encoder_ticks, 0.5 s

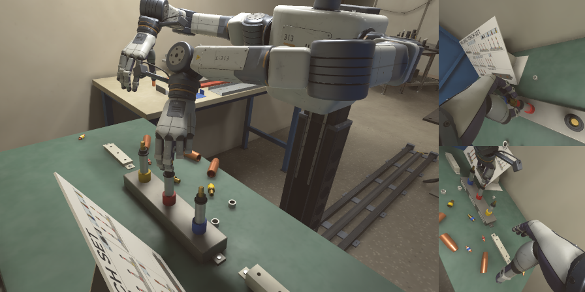R joints 71 82 -59 124 87 -65 12, 465 -302 231, 0 0 -100, 86 50 0, 96, tips 15 -12 123, 21 106 124, 4 106 125, -13 107 122, -28 104 102. L joints 95 9 -100 88 63 -100 121, 577 10 152, 0 -1 -100, -73 -68 1, 21, tips 15 -29 124, 24 -64 125, 6 -64 126, -10 -40 66, -21 -39 60. Torso joints 692. Base. Camera 879 488 502, -60 -64 -48, -75 66 7
2852,2981,1379,3454,3040,1306,2184,96,15,-12,123,21,106,124,4,106,125,-13,107,122,-28,104,102,3124,2150,911,3053,2770,911,3430,21,15,-29,124,24,-64,125,6,-64,126,-10,-40,66,-21,-39,60,692,0,0,2048

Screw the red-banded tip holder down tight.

2853,2981,1380,3454,3042,1304,2184,96,15,-12,123,21,106,124,4,106,125,-13,107,122,-28,104,102,3107,2009,912,2755,2966,732,3771,20,15,-29,124,24,-64,125,6,-64,125,-10,-40,65,-21,-39,60,691,0,0,2048
